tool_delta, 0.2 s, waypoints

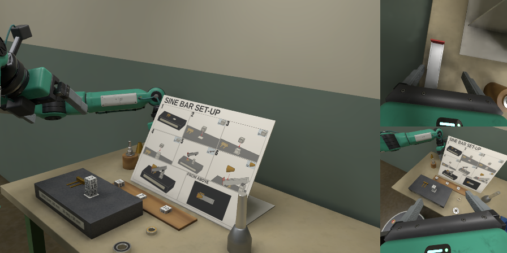R -269 195 710, 28 63 72, 96 -23 -17, 110. L -69 493 1279, 26 94 -23, -69 1 -73, 96. Base. Camera 1343, 1 30 96, 100 -2 0

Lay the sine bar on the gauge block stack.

R500500500500500500500 L499500502499500499500 B500500500
